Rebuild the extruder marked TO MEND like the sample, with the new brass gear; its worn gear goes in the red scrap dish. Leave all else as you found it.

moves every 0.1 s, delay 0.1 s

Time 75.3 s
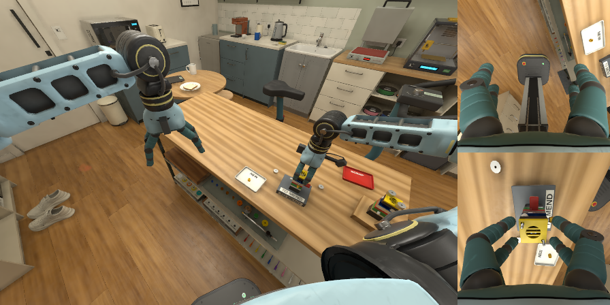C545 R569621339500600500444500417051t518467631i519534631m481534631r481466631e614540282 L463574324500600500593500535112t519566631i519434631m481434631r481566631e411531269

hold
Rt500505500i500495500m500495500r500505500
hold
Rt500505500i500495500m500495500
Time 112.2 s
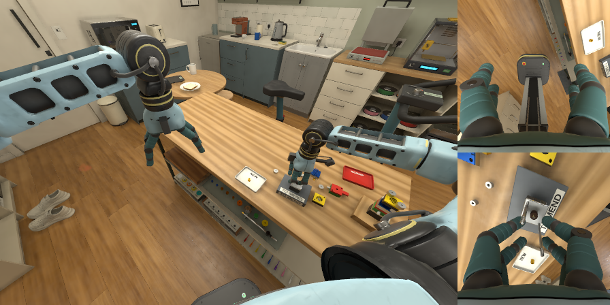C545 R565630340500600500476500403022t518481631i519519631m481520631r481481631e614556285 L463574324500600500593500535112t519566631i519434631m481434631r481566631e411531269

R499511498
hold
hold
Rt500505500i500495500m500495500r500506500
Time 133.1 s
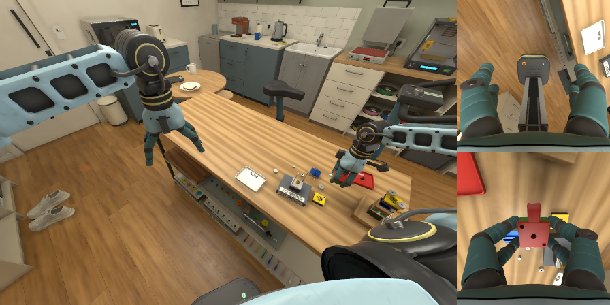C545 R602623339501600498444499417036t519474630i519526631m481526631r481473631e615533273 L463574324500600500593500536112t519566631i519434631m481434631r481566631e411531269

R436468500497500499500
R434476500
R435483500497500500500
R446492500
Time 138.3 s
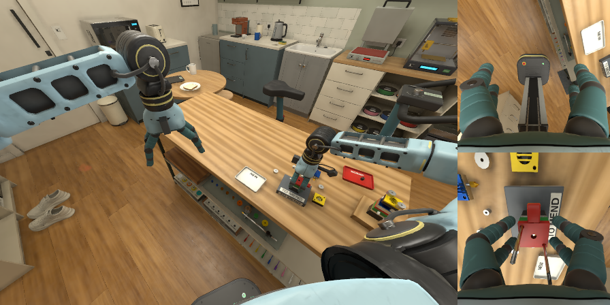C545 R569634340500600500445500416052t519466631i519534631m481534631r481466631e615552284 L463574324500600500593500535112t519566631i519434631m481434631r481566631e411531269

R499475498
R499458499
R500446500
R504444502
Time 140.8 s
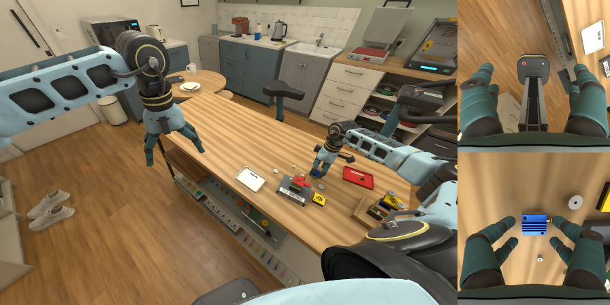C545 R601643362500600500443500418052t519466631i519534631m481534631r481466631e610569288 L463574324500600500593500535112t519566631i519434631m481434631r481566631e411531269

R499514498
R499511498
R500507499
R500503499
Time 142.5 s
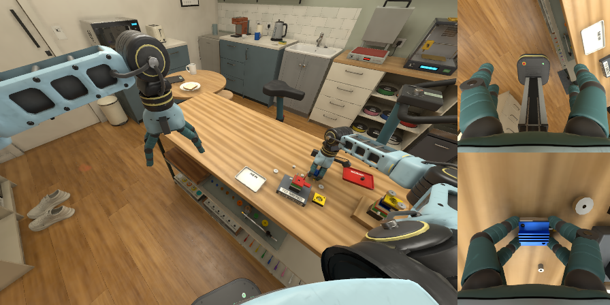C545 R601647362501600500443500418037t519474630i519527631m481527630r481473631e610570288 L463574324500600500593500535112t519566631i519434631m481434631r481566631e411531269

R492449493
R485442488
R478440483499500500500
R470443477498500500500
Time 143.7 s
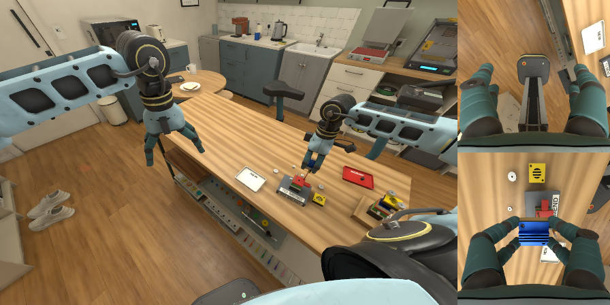C545 R572611342502600495443497418037t519474630i519527631m481527630r481473631e615547283 L463574324500600500593500535112t519566631i519434631m481434631r481566631e411531269

R491503492499499501500
hold
hold
hold
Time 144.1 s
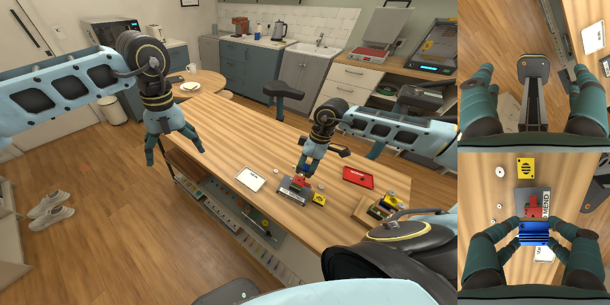C545 R569612340502600494444496417037t519474630i519527631m481527630r481473631e615548283 L463574324500600500593500535112t519566631i519434631m481434631r481566631e411531269

hold
R500501498
R500503498499500500500
R500505498
R500505498
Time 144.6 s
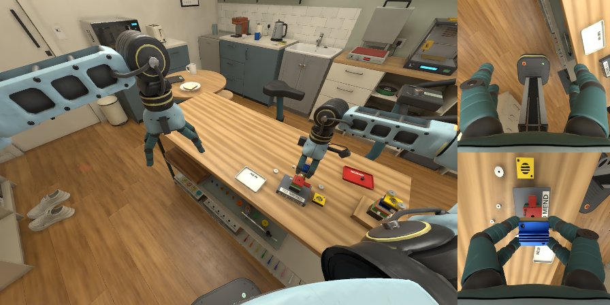C545 R569613340501600493444495417037t519474630i519527631m481527630r481473631e615548283 L463574324500600500593500535112t519566631i519434631m481434631r481566631e411531269

R500506499
R499505499
R499506499
R499506499
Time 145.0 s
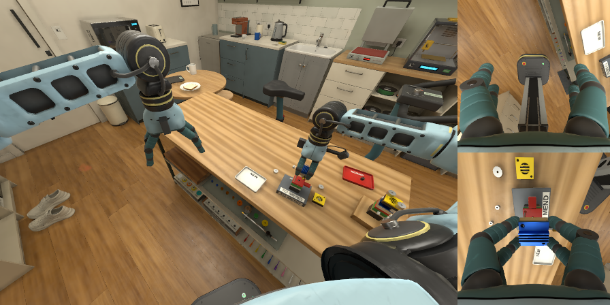C545 R569615340501600493444495417037t519474630i519527631m481527630r481473631e615549284 L463574324500600500593500535112t519566631i519434631m481434631r481566631e411531269

R500508499
R500509499
R500507499
hold
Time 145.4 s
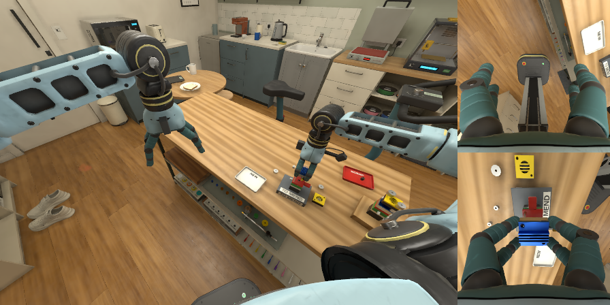C545 R569618340501600493444495417037t519474630i519527631m481527630r481474631e615551284 L463574324500600500593500535112t519566631i519434631m481434631r481566631e411531269

hold
hold
hold
R499504499501499500500
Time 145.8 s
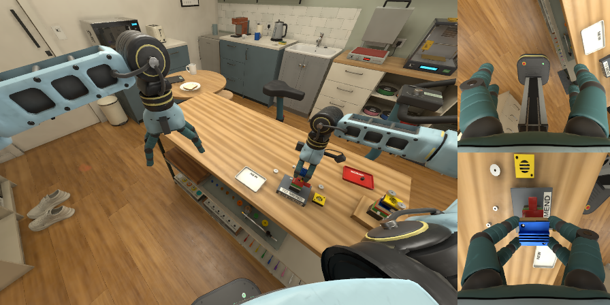C545 R569619340501600493444495417037t519474630i519527631m481527630r481474631e615551284 L463574324500600500593500535112t519566631i519434631m481434631r481566631e411531269

R499509499503499500500
R499515498505499501500
R500518497507500501500
R500517497506500501500
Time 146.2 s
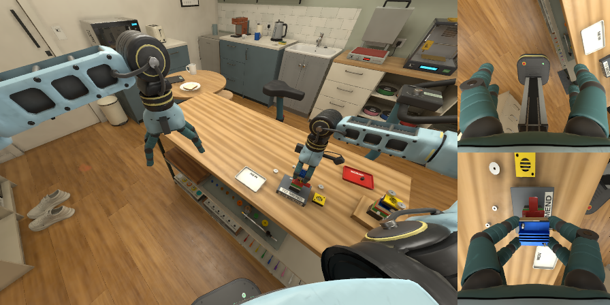C545 R569622340501600496445497417037t519474630i519527631m481527630r481474631e615549283 L463574324500600500593500535112t519566631i519434631m481434631r481566631e411531269

R500515497504500501500
R500511498
R499508498
hold
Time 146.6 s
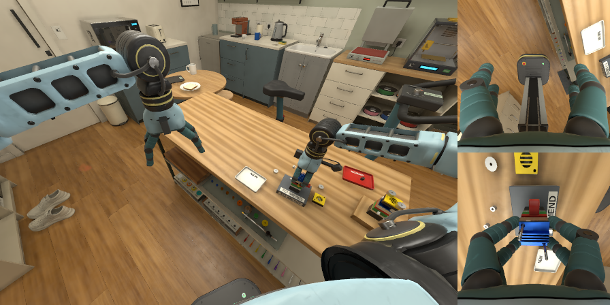C545 R569627340500600500445500417037t519474630i519527631m481527630r481474631e615548283 L463574324500600500593500535112t519566631i519434631m481434631r481566631e411531269

hold
hold
hold
R500500499t500504500i500494499m500494499r500506499
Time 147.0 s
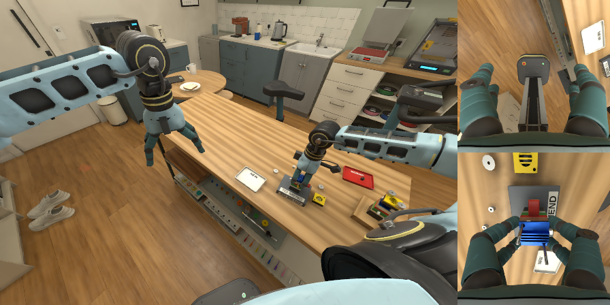C545 R569628340500600500445500417037t519474630i519527631m481527630r481474631e615548283 L463574324500600500593500535112t519566631i519434631m481434631r481566631e411531269

Rt500501500i500501500m500501500r500501500
Rt500498500i500502500m500502500r500498500
Rt500496500i500504500m500504500r500496500
Rt500494500i500505500m500505500r500494500
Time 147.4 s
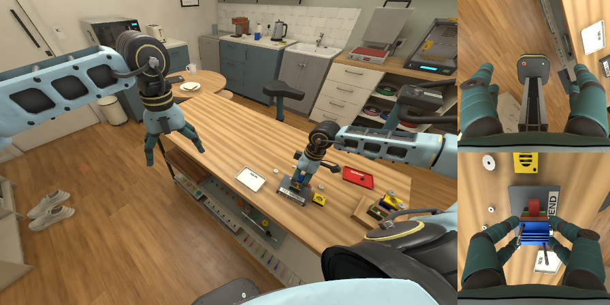C545 R569628340500600500445500417042t519472631i519530631m481529631r481471631e615548283 L463574324500600500593500535112t519566631i519434631m481434631r481566631e411531269

Rt500495500i500505500
Rr500496500
hold
hold
hold
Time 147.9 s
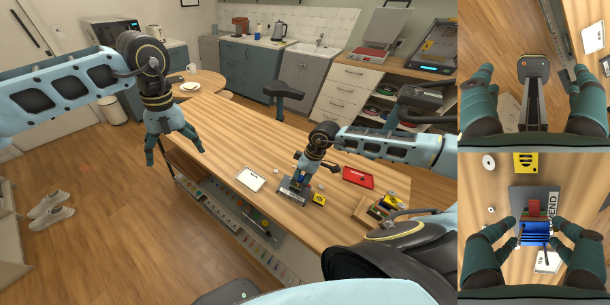C545 R569628340500600500445500417051t519467631i519534631m481533631r481466631e615548283 L463574324500600500593500535112t519566631i519434631m481434631r481566631e411531269

R500494498
R500484498
R499472499
R499461499
R500460504t500511500i500488500m500489500r500512500
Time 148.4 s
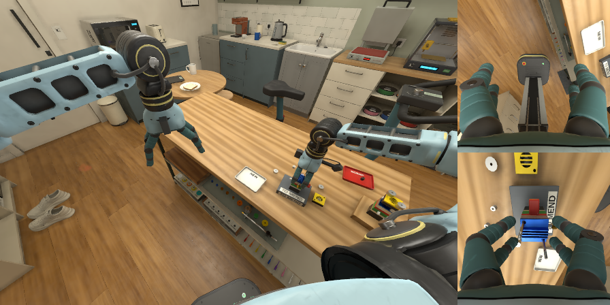C545 R569623340500600500445500417051t519467631i519534631m481533631r481466631e615544282 L463574324500600500593500535112t519566631i519434631m481434631r481566631e411531269

R502468511500499500500
R504482525500497500500t500511500i500488500m500488500r500512500
R507500538500496500500t500502500i500496499m500496499r500504499
R510516548500496500500t500505499i500491498m500492498r500508498
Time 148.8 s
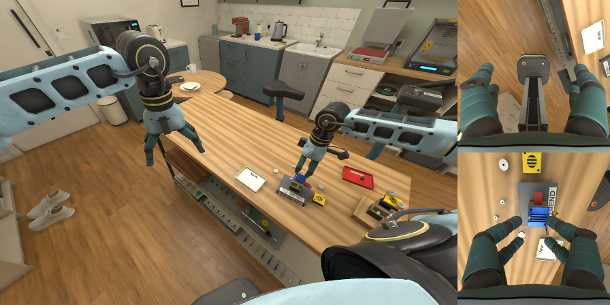C545 R570614345500600501446500416028t519478631i519523631m481522631r481478631e615551284 L463574324500600500593500535112t519566631i519434631m481434631r481566631e411531269

R510528551500496500500t499500500i500498500m500499500r500502500
R509537551500496499500t500504499i500494499m500495499r500506499
R507543548500495499500t500500501i500500501m500501501r500499501
R505547544500495498500t500503500i500495499m500496499r500504499
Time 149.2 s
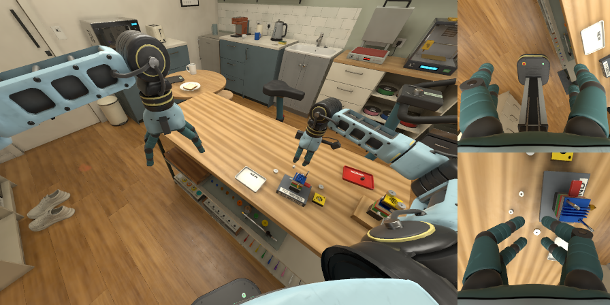C545 R574622361499600500450499413021t519481630i519518630m481518630r481482630e605573293 L463574324500600500593500535112t519566631i519434631m481434631r481566631e411531269

R504550539501496498500t500499500i500499500m500500501r500500501
R503548529501497498500t500503499i500494499m500494499r500506499
R502542518t500499501i500503501m500502501r500498501
R501530508r500497501
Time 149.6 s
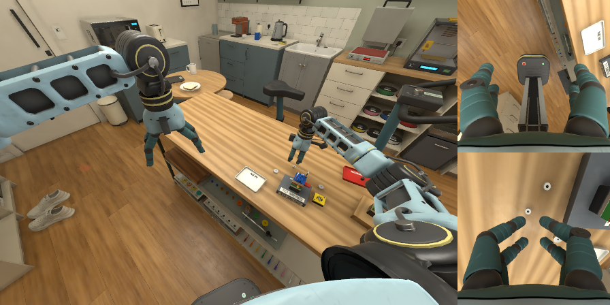C545 R575638373499600499454498411016t519482630i519514630m481516630r481485630e595582300 L463574324500600500593500536112t519566631i519434631m481434631r481566631e411531269

R501517502502499499500t500499501
hold
R500502499
hold
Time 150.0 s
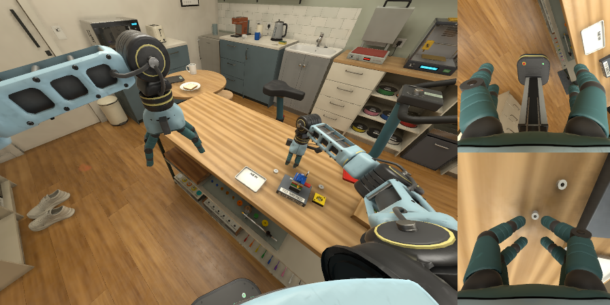C545 R576644375500600500455500411021t519481631i519518631m481519631r481481631e594583300 L463574324500600500593500535112t519566631i519434631m481434631r481566631e411531269

hold
R498501498
R498503497
R498507496
R499509497
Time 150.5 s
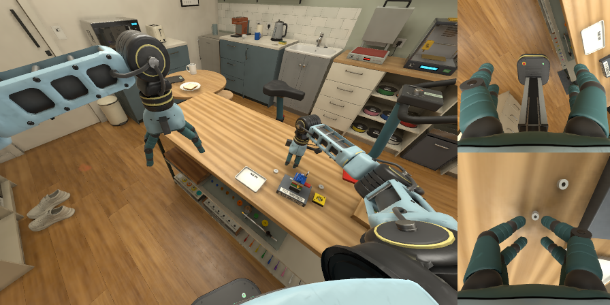C545 R575645375500600500455500411021t519481631i519519631m481519631r481481631e594583300 L463574324500600500593500535112t519566631i519434631m481434631r481566631e411531269

R499510498
R499508498
R499505498
hold
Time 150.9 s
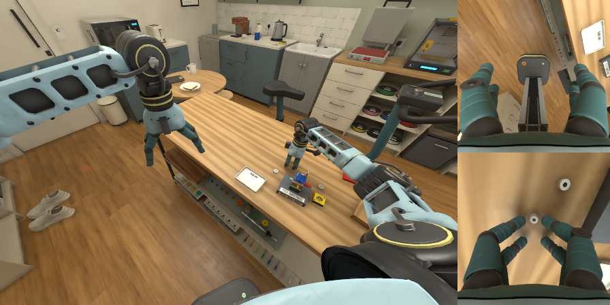C545 R575648374500600500455500411021t519481631i519519631m481519631r481481631e594584300 L463574324500600500593500535112t519566631i519434631m481434631r481566631e411531269

hold
Rt500505500i500495500m500496500r500505500
hold
R500499499t500505500i500495500m500496500r500505500
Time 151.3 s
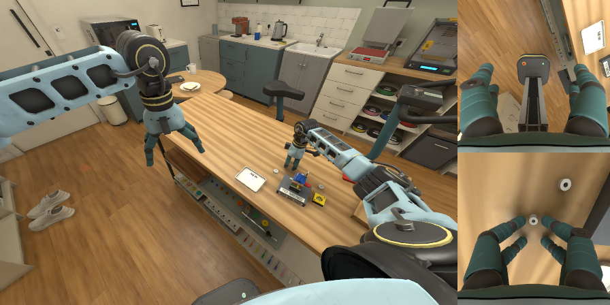C545 R575648374500600500455500411017t519483631i519517631m481517631r481483631e594585300 L463574324500600500593500535112t519566631i519434631m481434631r481566631e411531269

Rt500504500i500496500m500496500r500504500
Rt500501500i500499500m500498500r500501500
Rt500504498i500494498m500495498r500506498
Rt500507497i500490496m500491497r500510496
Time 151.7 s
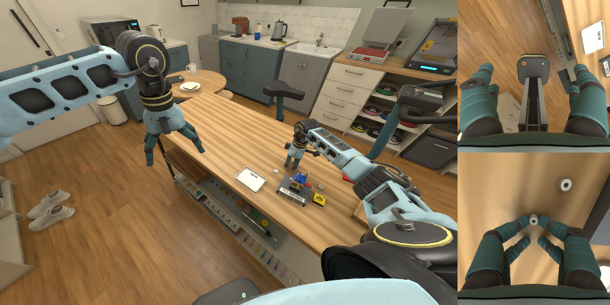C545 R575648374500600500455500411010t519487631i519513631m481514631r481487631e594585300 L463574324500600500593500535112t519566631i519434631m481434631r481566631e411531269

Rt500509496i500487494m500489495r500513494
R499498498i500488495m500492497r500509496
R497489494i500488495
R495479489
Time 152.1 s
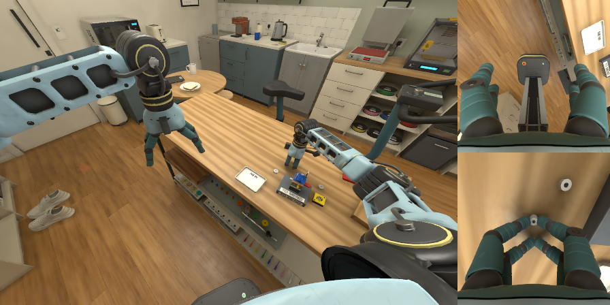C545 R575648374500600500455500411006t519489630i519512630m481507628r481495628e594584300 L463574324500600500593500535112t519566631i519434631m481434631r481566631e411531269

R491465479501501500500t500507498m500494498
R487455469502500501500
R483449460502500501500
R480447455502500501500
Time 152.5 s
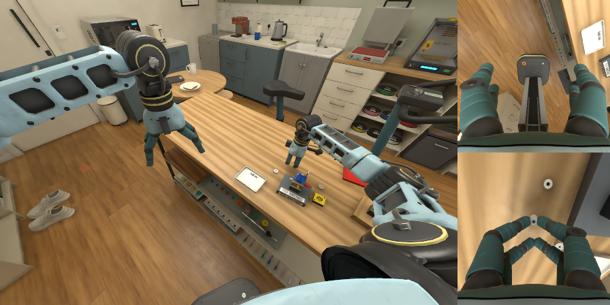C545 R572637368500600502454502411006t519489631i519512630m481507629r481495628e603578294 L463574324500600500593500535112t519566631i519434631m481434631r481566631e411531269

R479447452502500501500
R478448450502500501500t500506497i500490496m500496498r500504498
R477452449t500506498m500497499r500503499
R478459451501499501500t500505498i500491497m500498499
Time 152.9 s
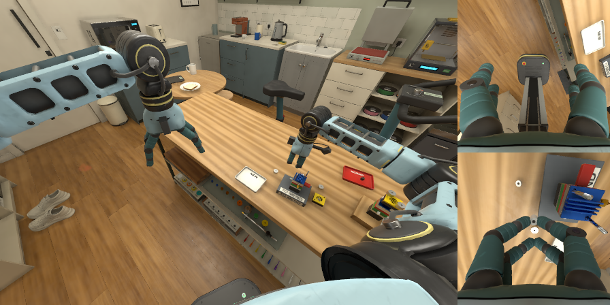C545 R566621354500600506454505411006t519489630i519512630m481507629r481495628e612563288 L463574324500600500593500535112t519566631i519434631m481434631r481566631e411531269

R481472458t500506498i500490497m500497499
R486485468i500490496
R492494480
Rt500505498i500491496m500498499r500502499
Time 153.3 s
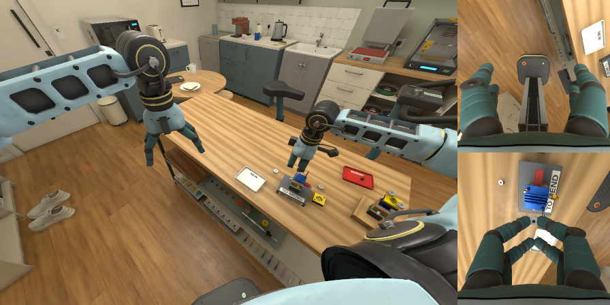C545 R560612342499600507455506411006t519489631i519512631m481507629r481494629e615549284 L463574324500600500593500536112t519566631i519434631m481434631r481566631e411531269

Rt500504498i500492497m500499499
Ri500493497r500501499
R499499498
Rt500507498i500490496m500496498r500504498
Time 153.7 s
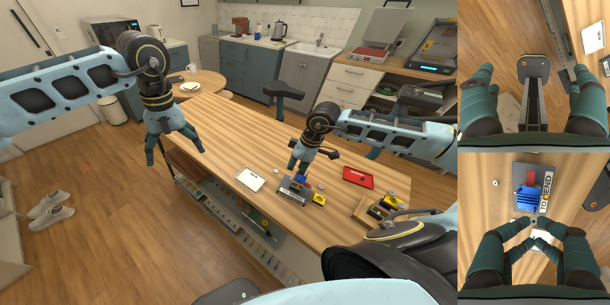C545 R560612340499600506455505411007t519488630i519512631m481508629r481494628e614547283 L463574324500600500593500535112t519566631i519434631m481434631r481566631e411531269

Ri500488495m500494498r500506498
R500501498
R500502498501500500500t500508497r500506498
R500504497t500507497i500489495m500496498r500504498
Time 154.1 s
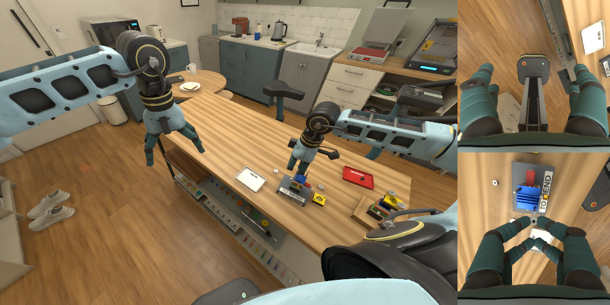C545 R560612340499600506455505411006t519489631i519511631m481507629r481495628e615547283 L463574324500600500593500535112t519566631i519434631m481434631r481566631e411531269

R500505498t500505498i500491497m500498499r500502499
R500505498t500504499i500493498m500499500r500501500
R499505498i500494498m500501500r500501500
R499506498t500503499r500499500
